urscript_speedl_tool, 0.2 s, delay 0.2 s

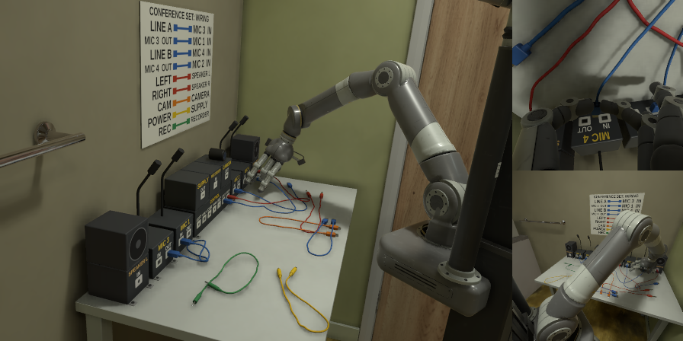R 70 530 1547, -38 92 3, -40 -14 -91, 8, tips 0 -18 158, 30 97 175, 0 14 160, -30 96 175. Camera 574, 2 30 95, 100 -7 0

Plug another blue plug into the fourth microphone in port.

speedl(in_tool([-0.021, 0.025, 0.028, -0.05, -0.04, -0.30]), a=5)
rq_move(255)
set_thumb([0.000, 0.000, 0.000])
set_index([0.000, -0.006, 0.004])
set_middle([0.000, 0.001, 0.001])
set_ring([0.000, 0.000, 0.000])
